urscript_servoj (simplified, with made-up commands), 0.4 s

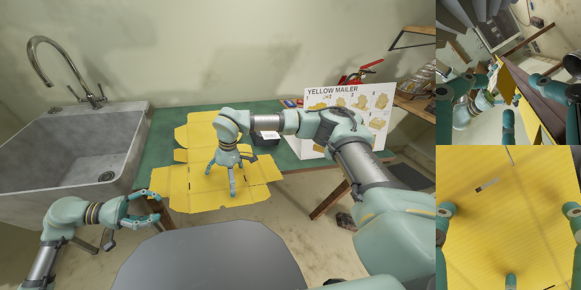R joints 85 28 -93 105 -124 107 100, 446 -99 19, -10 -1 -100, -54 84 5, 142, tips 0 -81 147, 71 41 146, -68 44 147. L joints 1 33 3 113 -104 104 82, 344 155 21, 0 -97 -25, 0 25 -97, 60, tips 0 39 147, 33 -19 146, -32 -19 146. Torso joints 280. Base. Head -9 43. Camera 104 -11 520, 72 -11 -69, -15 -99 0
right: servoj([1.4903, 0.4884, -1.6186, 1.8310, -2.1617, 1.8591, 1.7474])
right: rq_move(0)
right: set_thumb([0.000, -0.081, 0.147])
right: set_index([0.071, 0.041, 0.146])
right: set_middle([-0.068, 0.044, 0.147])
left: servoj([0.0250, 0.5725, 0.0491, 1.9729, -1.8192, 1.8075, 1.4241])
left: rq_move(147)
left: set_thumb([0.000, 0.039, 0.147])
left: set_index([0.033, -0.019, 0.146])
left: set_middle([-0.032, -0.019, 0.146])
set_torso([0.280])
set_base([0.000, 0.000, 0.0000])
set_head([-0.1490, 0.7587])

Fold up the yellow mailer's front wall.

right: servoj([1.4930, 0.3657, -1.6921, 1.4038, -1.9267, 2.0125, 1.3746])
right: set_thumb([0.000, -0.078, 0.148])
right: set_index([0.071, 0.041, 0.147])
right: set_middle([-0.068, 0.043, 0.147])
left: servoj([0.0737, 0.4629, -0.0206, 2.1176, -1.9619, 1.7610, 1.6429])
left: rq_move(146)
left: set_index([0.033, -0.019, 0.147])
left: set_middle([-0.033, -0.019, 0.147])
set_base([0.000, 0.000, 0.0002])
